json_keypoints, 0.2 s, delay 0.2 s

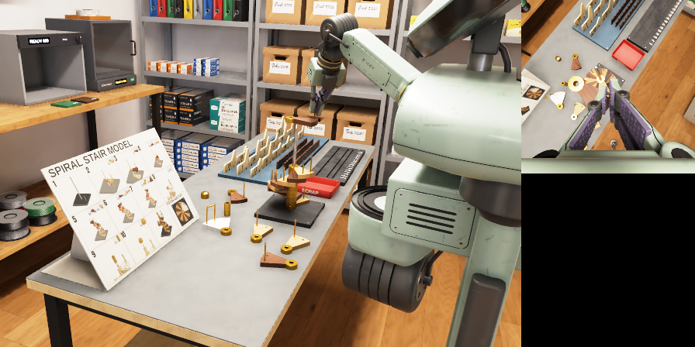R 578 -564 354, 33 -38 -87, -76 -65 0, 3. Base. Camera 127 628 604, 43 -84 -34, -88 -47 4
{"arm": {"points": [538.5, -518.5, 458.3, 586.4, -556.4, 354.4, 568.9, -571.5, 354.4]}, "base": [0.0, 0.0, 0.000]}

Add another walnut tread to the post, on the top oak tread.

{"arm": {"points": [551.8, -522.5, 462.6, 588.0, -571.8, 358.8, 570.1, -580.8, 358.8]}, "base": [0.0, -0.2, 0.000]}
